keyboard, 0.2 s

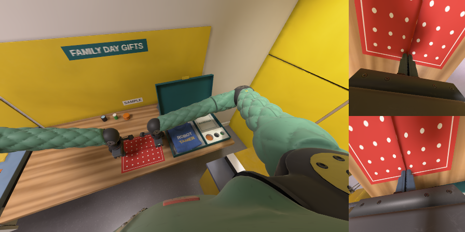R -102 712 374, 0 100 0, -29 0 96, 2. L -319 712 309, 0 100 0, 29 0 -96, 2. Base. Head -18 48. Camera 725, 0 75 66, 100 0 0

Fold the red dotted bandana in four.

R> r7 w1 z2 L> r8
